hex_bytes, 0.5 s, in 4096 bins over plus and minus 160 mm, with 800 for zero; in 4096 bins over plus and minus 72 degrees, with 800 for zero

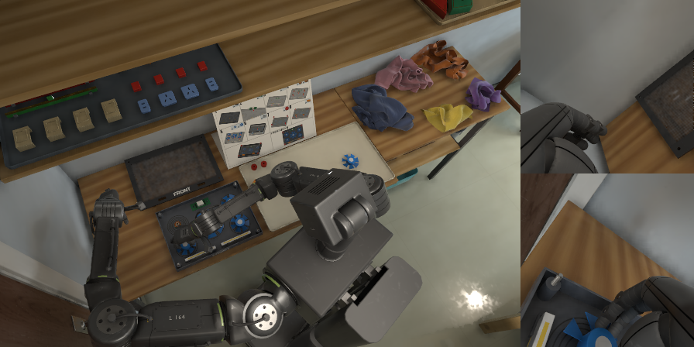R -218 1320 406, -2 100 0, -100 -2 -10, 28, tips 12 18 104, 20 58 106, 5 60 105, -8 36 47, -18 34 43. L -387 1078 445, 0 100 0, 50 0 -87, 81, tips 13 10 103, 18 -89 104, 3 -90 105, -11 -90 102, -24 -88 86. Base. Camera 1362, 4 88 47, 100 -4 0

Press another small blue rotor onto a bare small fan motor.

8047FA865800800800D56800800800800800800800800800800800800800800800800800800800800800000800800800800800800800800800800800800800800800800800800
